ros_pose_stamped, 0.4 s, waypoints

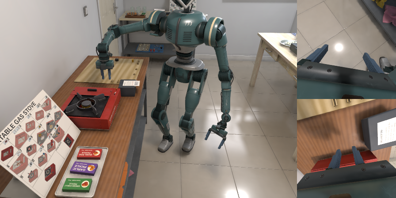R 489 -354 923, 0 0 -100, -45 89 0, 35. L 224 370 467, 51 -17 -85, -35 -94 -2, 110. Base. Camera 1505 639 1618, -71 -46 -53, -54 84 -1
right_pose: {position: {x: 0.4891, y: -0.3541, z: 0.9227}, orientation: {x: 0.231, y: -0.973, z: 0.000, w: 0.001}}
right_gripper: {position: 0.0350}
left_pose: {position: {x: 0.2241, y: 0.3705, z: 0.4672}, orientation: {x: 0.945, y: -0.172, z: 0.276, w: 0.038}}
left_gripper: {position: 0.1100}
base: {forward: 0.0000, left: 0.0000, turn_left: 0.000}

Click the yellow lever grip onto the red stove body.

right_pose: {position: {x: 0.4883, y: -0.3543, z: 0.9231}, orientation: {x: 0.231, y: -0.973, z: -0.001, w: 0.001}}
left_pose: {position: {x: 0.2238, y: 0.3703, z: 0.4675}, orientation: {x: 0.945, y: -0.172, z: 0.276, w: 0.038}}
base: {forward: -0.0910, left: -0.0468, turn_left: 0.002}
